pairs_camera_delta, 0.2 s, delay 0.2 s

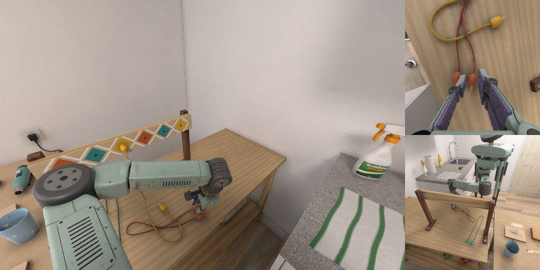R -17 289 611, -27 71 65, -35 -70 63, 25. Base. Camera 1359, 0 -86 -51

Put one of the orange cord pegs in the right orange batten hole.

position x=-6 y=+15 z=+15 rotation rx=+0.0 ry=+0.7 rz=+0.2
